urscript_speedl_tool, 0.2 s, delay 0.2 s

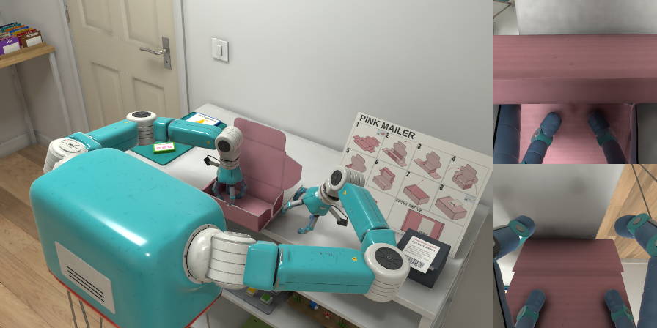R 161 889 1050, -49 81 33, -87 -41 -27, 88, tips 0 -51 123, 51 0 123, 0 50 123, -50 0 123. L -43 953 1208, 0 100 0, -19 0 98, 40, tips 0 27 124, 27 0 123, 0 -27 123, -26 0 123. Base. Camera 968, 1 56 83, 100 -1 0

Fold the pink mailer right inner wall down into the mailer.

speedl(in_tool([-0.067, 0.066, 0.125, -0.32, -0.32, -0.02]), a=5) # right
rq_move(95) # right
set_thumb([0.000, 0.026, 0.000]) # right
set_index([-0.037, 0.000, 0.000]) # right
set_middle([0.000, -0.038, 0.000]) # right
set_ring([0.037, 0.000, 0.000]) # right
speedl(in_tool([0.000, 0.000, 0.000, 0.00, 0.00, 0.00]), a=5) # left
rq_move(174) # left
set_thumb([0.000, 0.000, 0.000]) # left
set_index([0.000, 0.000, 0.000]) # left
set_middle([0.000, 0.000, 0.000]) # left
set_ring([0.000, 0.000, 0.000]) # left
set_base([0.000, 0.000, 0.00])
